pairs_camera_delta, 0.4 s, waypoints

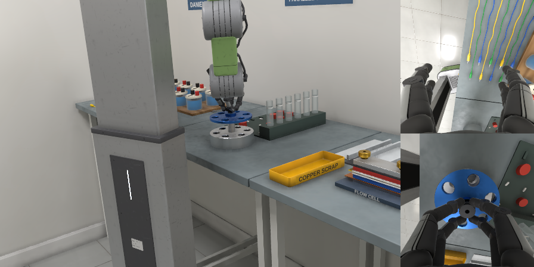R 105 -92 1588, 8 95 29, 63 -27 72, 7, tips 19 -12 146, 18 12 145, -18 10 145, -18 -9 145. L -350 -246 1977, 8 96 28, 74 -25 62, 126, tips 18 74 147, 18 -74 147, -18 -74 147, -18 74 147. Base. Camera 508, -8 -95 -29

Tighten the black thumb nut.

R: position x=-1 y=+0 z=+0 rotation rx=-0.8 ry=-8.7 rz=-2.6 grip=+5 thumb thumb_x=+0 thumb_y=-3 thumb_z=+0 index index_x=+0 index_y=+3 index_z=+0 middle middle_x=+0 middle_y=+3 middle_z=+0 ring ring_x=+0 ring_y=-3 ring_z=+0 | L: position x=+0 y=+0 z=+0 rotation rx=+0.0 ry=+0.3 rz=+0.1 | base forward=+0 left=+0 turn_left=+0.0
